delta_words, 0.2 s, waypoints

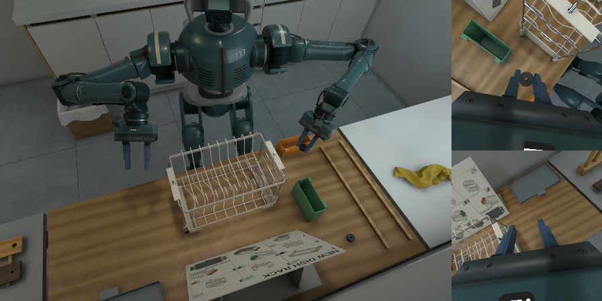R -239 692 422, -1 70 -71, -100 0 2, 44. L 302 801 579, -30 91 -29, -69 0 72, 26. Base. Camera 1000, 2 82 57, 100 -3 0

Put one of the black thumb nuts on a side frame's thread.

R right 0 L left 20 up 29 near 6 ccw 9 close 26 B500500500
